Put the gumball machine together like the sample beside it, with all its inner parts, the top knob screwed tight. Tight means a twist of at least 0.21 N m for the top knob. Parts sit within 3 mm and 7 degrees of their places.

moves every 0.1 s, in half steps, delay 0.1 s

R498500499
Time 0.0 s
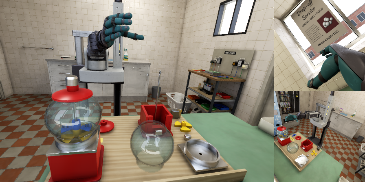C518 R497488358594504466469467411093t515490622i521603619m504605623r487605619l472601598e451502422

B499503500
B496512500
R501500498 B492523500
B489532500
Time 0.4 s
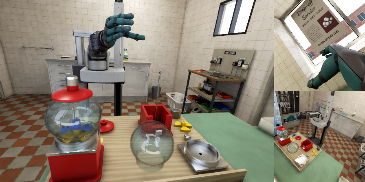C518 R501488360594504466469467411093t515490622i521603619m504605623r487605619l472602598e456502425

B487539500
B486543500
B485545501
B485543501
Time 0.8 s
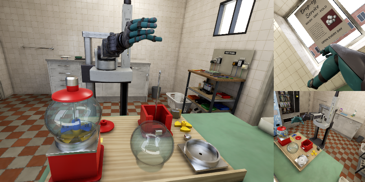C518 R522488371594504466470467411093t515490622i521603619m504605623r487605619l472602598e473502434

B487538500
B490530500
B493521500
B497510500
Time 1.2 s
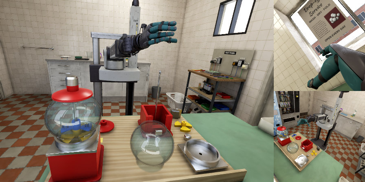C518 R532488376594504466469467411093t515490622i521603619m504605623r487605619l472602598e486502440

hold
hold
hold
hold
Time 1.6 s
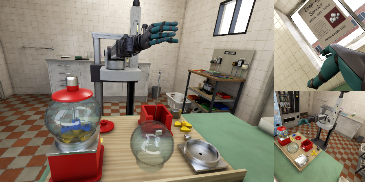C518 R532488376594504466469467411093t515490622i521603619m504605623r487605619l472602598e486502441

hold
R496500498i501500500r500496501
Rm501500500r500473503l501488505
Ri502500500m502500500r501446490l504462505
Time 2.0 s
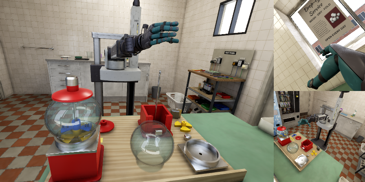C518 R533488376594504466469467411093t515490622i522603619m505605623r487588623l472594602e486502441

Rr503439468l507441489
Rr504456458l508448470
Rr502481473l505471473
Rl503491484
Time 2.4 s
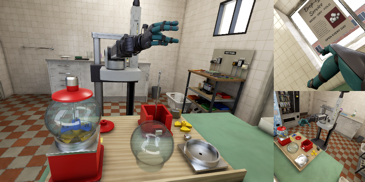C518 R533488376594504466469467411093t515490622i523603619m506605623r491532583l480534578e486502441

Rr500499497
R503502499t500503500i500498501m500497500r501499495l502498494
R511508506501496503500t500506500i500495502m500494500l502499495
R523518517503490508500t500509500i500492502m500491500
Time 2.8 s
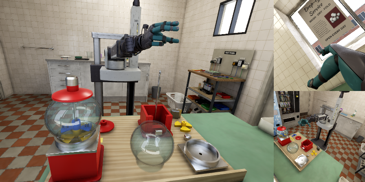C518 R534489377594505468471467410093t515493622i523601620m506602623r492531579l481532572e487502441

R536530526505486512500t500510500i500490503m500490500
R551540536509482518500t500511500i500491502m500489500
R564552547510478523500t500511500i500493501m501489500
R568562556513476527500t500510500i500492501m501489500
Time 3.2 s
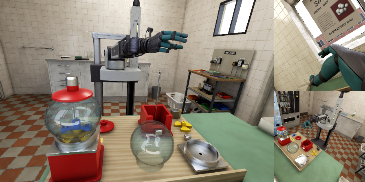C518 R547500388596521483490470405065t515508622i523589623m506587623r492531579l482532571e491503444

R566568559517476532500t500508500i500491500m500489500
R561572561519480533500t500506500i500494500m500495500
R557576564520482535500t500505500i500496500m500495500
R553578564520486540500t500504500i500495500
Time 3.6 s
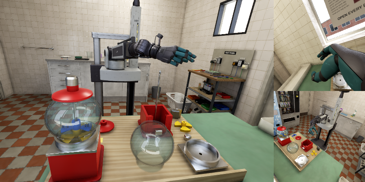C518 R559515401591542500508482402050t515515622i523581623m506579623r492531579l482532571e499505450

R545582562522490545500t500503499i500494500m500494499r500500498l501500499
R537586562522496548500t500496500i501500500m500499500r500500499l501500500
R528588558519504550500t500498500i500499500m500501500
R519588550514512555500t500502500i500498500m499500500
